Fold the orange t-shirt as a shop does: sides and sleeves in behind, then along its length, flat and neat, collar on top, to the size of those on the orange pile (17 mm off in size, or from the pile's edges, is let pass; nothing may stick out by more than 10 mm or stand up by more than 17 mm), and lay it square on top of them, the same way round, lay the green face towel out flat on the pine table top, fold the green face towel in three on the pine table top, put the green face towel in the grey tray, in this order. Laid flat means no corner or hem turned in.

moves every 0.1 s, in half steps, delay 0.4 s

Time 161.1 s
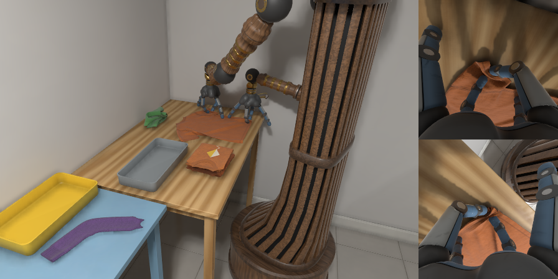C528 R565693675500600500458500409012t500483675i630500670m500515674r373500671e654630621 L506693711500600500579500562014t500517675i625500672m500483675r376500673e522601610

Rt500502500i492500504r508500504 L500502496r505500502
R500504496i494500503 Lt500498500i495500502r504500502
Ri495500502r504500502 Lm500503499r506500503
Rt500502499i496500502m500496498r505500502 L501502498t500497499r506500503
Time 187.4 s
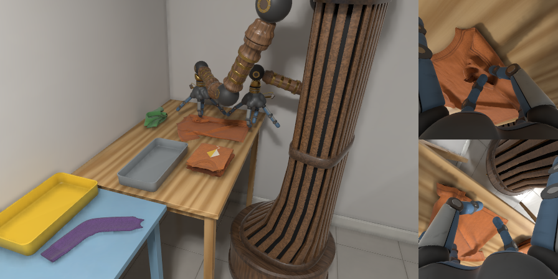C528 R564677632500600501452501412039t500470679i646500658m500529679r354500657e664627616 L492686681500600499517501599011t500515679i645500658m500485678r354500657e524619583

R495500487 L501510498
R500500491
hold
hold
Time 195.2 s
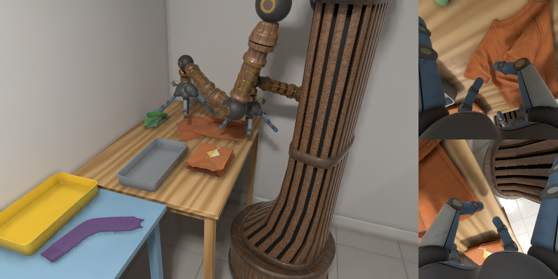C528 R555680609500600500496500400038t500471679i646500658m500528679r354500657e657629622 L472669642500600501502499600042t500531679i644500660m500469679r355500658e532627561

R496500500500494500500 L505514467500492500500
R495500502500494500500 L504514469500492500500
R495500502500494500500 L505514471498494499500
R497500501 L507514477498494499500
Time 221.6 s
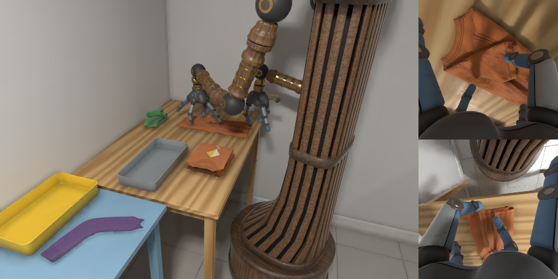C528 R570677639500600500405500468039t500470679i643500660m500529679r360500663e666623603 L488684665500600500550500587099t500558679i646500657m500440679r354500657e530625570

R499500497500506500500 L499480497t500497500m500507500
R498500499500510500500 L500484491500506500500t500496499i499500501m500507498r501500501
R499500502500512500500e496504503 L497486483500510500500t500499500i501500500m500501500r499500500
R498502499499512502500 L493488468498512499500t500499500m500501500
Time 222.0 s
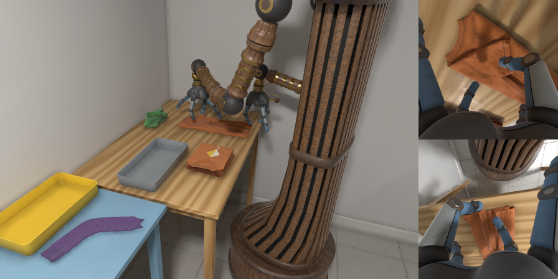C528 R570677639500600500404500472039t500470679i643500660m500529679r360500663e666623602 L488679665500600500550500587074t500546679i646500657m500452679r354500657e529624571

R498502499499514502500 L491488454498512499500t500496499i497500503m500507499r503500503
R497502501500514500500e495504506 L487488440500512500500t500499501i499500501m500501501r501500501
R495502502500514500500 L484490432500512500500t500499500m500501500
R495504502500514500500 L483492425500512500500t500494498i498500502m500507497r502500502
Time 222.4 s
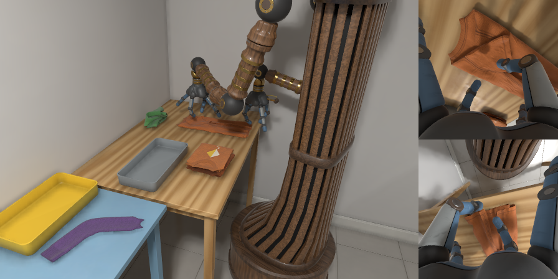C528 R569677639500600500402500480039t500470679i643500660m500529679r360500663e665623602 L487675663500600500555500584060t500540678i647500657m500460678r353500657e529625569

R496504503500514500500e495502506 L484492419498512499500t500499500i500500499m500502500r500500499
R496502503500514500500 L484492417498512499500t500496499i498500501m500506498r502500501
R495502502500514500500e497504512 L484494419497512501500t500503501i502500498m500496502r498500498
R496502500500514500500 L486496422497516501500t500502501i503500497r497500497
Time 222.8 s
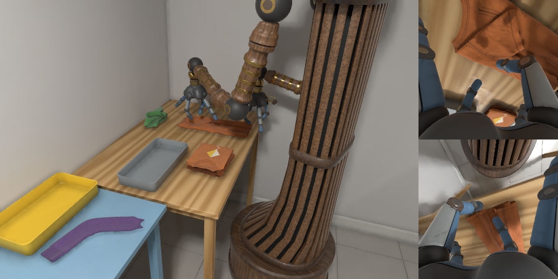C528 R568678639500600499400500491039t500470679i643500660m500529679r360500663e664624603 L484673649500600501563500578056t500538678i646500658m500463678r354500658e534628562

R497502501500514500500 L488496428498520499500i503500497r497500497
R497502501500514500500 L490496429498524499500i505500496r497500497
R495502502502514501500 L493496428499526502500i505500496r497500497
R496500503502512501500e495504506 L495498427499526502500r497500497
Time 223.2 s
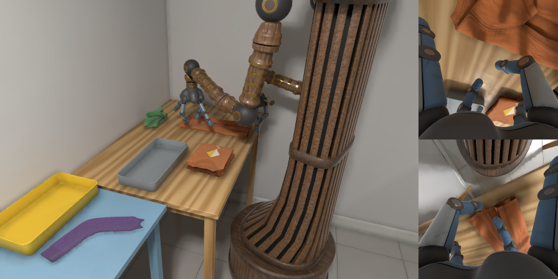C528 R566679640500600500400500502039t500470679i643500660m500529679r360500663e663624604 L480672631500600501570499571050t500536678i641500662m500466677r359500662e543630554

R497500501500512500500 L495498427497524501500i503500497
R497502501500512500500 L496496429498524499500i502500498r497500497
R496502503500512500500 L496496429498522499500r495500496
R497500501500512500500 L500498431497522501500
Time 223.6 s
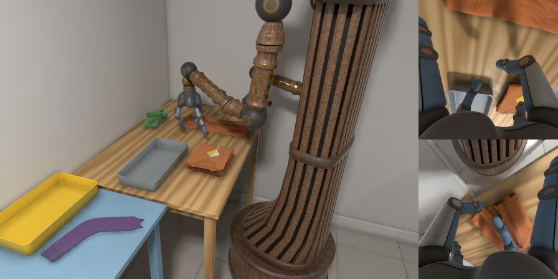C528 R565680640500600500401500513039t500470679i643500660m500529679r360500663e662624604 L478671615500600501583499556055t500537679i644500660m500463678r361500664e551632549

R498500499500510500500e497502505 L501498434497520501500r495500496
R500500500499510502500e499504511 L501498438498518499500r495500496
R499500502499510502500 L501500443498518499500r496500496
R497500501500508500500 L501498447499516502500
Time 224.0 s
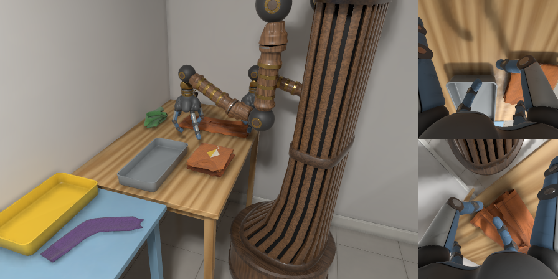C528 R564680641500600500403500523039t500470679i643500660m500529679r360500663e661625604 L477671599500600501592499540055t500537679i646500658m500463678r361500664e559632545

R497500501500508500500 L501498452499514502500r496500496
R499500502500506500500 L501498456498512499500
R500500500500504500500 L500498462498510499500
R500500500 L501500480
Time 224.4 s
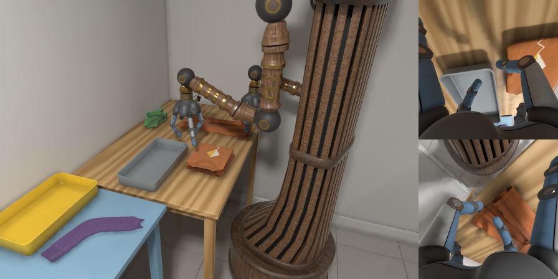C528 R563680641500600500405500530039t500470679i643500660m500529679r360500663e660626605 L477671585500600501597499526055t500537679i646500658m500463678r357500661e565632543

L503500495
hold
hold
hold
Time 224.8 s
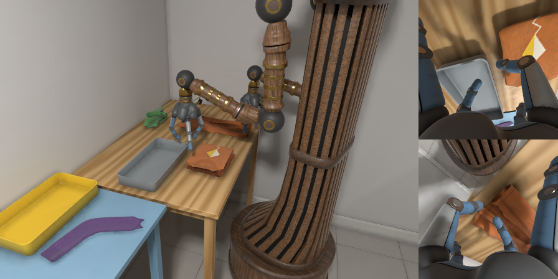C528 R563680641500600500406500534039t500470679i643500660m500529679r360500663e659626605 L477670577500600500598499518055t500537679i646500658m500463678r358500661e569632542

hold
L503496499
R503500499e505492504 L503492499e503492504
Re505482504 L503484499e503482504
R502502501e503476499 L502478501e502476501
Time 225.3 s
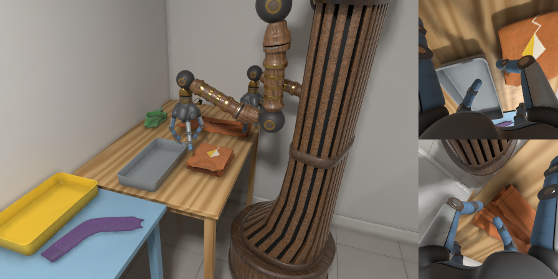C528 R563680641500600500406500534039t500470679i643500660m500529679r360500663e659626605 L477671576500600500598500518055t500537679i646500658m500463678r358500661e569632542

Re504472497 L502472501e500472500
Re504466497 L501468498e500468500
Re504462497 L503464499e500464500
Re504460497 L503462499e500462500
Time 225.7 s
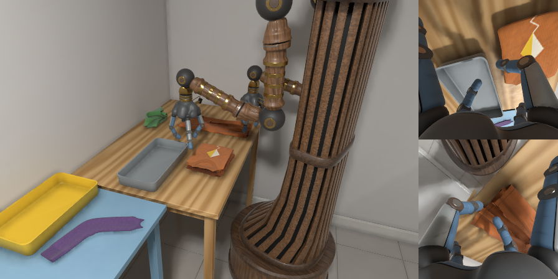C528 R563680641500600500406500534039t500470679i643500660m500529679r360500663e660624606 L477669576500600500598500518055t500537679i646500658m500463678r358500661e570630542

Re503460499 L502460501e500460500
Re503460499 L502460501e500462500
R503498499e501462498 L503462499e500464500
Re501466498 L503466499e500468500
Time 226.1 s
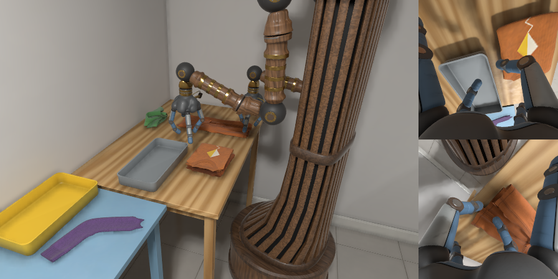C528 R563681641500600500406500534039t500470679i643500660m500529679r360500663e660617605 L477661576501600500598500518055t500537679i646500658m500463678r358500661e570623542

Re500472500 L503472499e500472500
Re502478501 L502478501e500478500
L502484501e500486500
R500496500 L503490499e500492500
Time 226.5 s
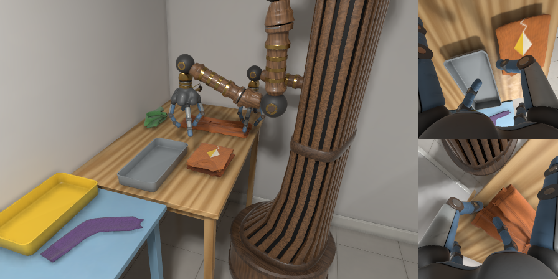C528 R563681641500600500406500534039t500470679i643500660m500529679r360500663e660608605 L477652576500600500598500518055t500537679i646500658m500463678r358500661e570614542

hold
R503498499
hold
hold
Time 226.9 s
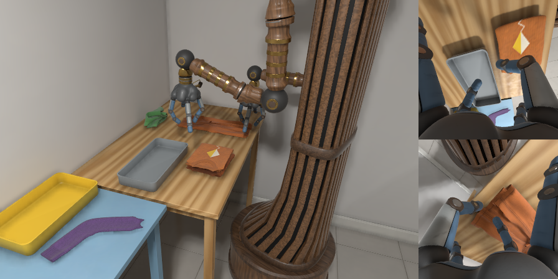C528 R563681641500600500406500534039t500470679i643500660m500529679r360500663e660603605 L477648576500600500598500518055t500537679i646500658m500463678r358500661e570609542

R501500503
R496500513
R490498526
R485498535
R484498539
R482498542
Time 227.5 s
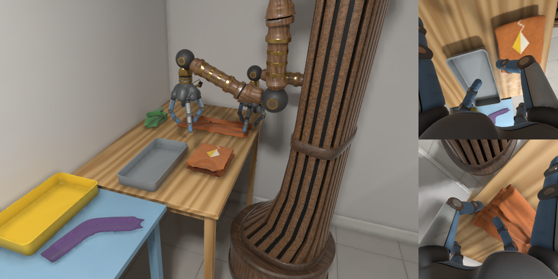C528 R563680642500600500406500534039t500470679i643500660m500529679r360500663e660603606 L477648576500600500598500518055t500537679i646500658m500463678r358500661e570609542

R481498544
R482498542
R483498541
R484500537
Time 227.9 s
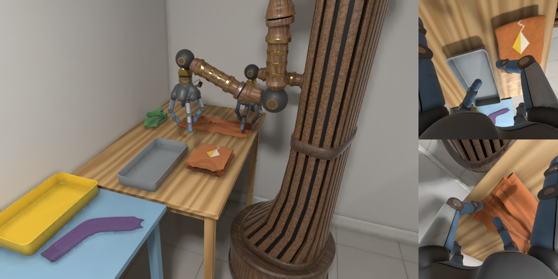C528 R559680649500600500406500534039t500470679i643500660m500529679r360500663e656605610 L477648576500600500598500518055t500537679i646500658m500463678r358500661e570609542

R487500532
R492500525
R496504518
R497514512
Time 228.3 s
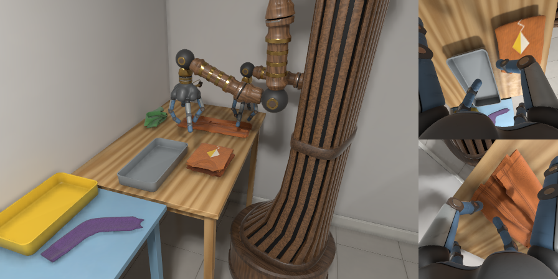C528 R555680658500600500406500534039t500470679i643500660m500529679r360500663e649607615 L477648576500600500598500518055t500537679i646500658m500463678r358500661e570609542

R498522508
R500522504
R502520501
R503518499
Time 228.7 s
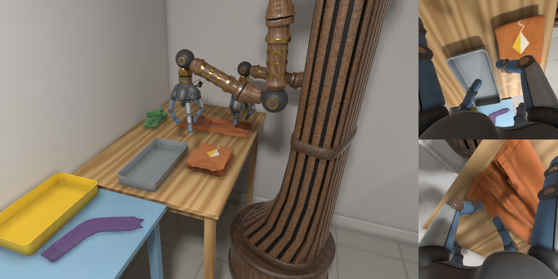C528 R552681664500600500406500534039t500470679i643500660m500529679r360500663e646608619 L477648576500600500598500518055t500537679i646500658m500463678r358500661e570609542

R501514498
R501512498
R500512496
R500510496
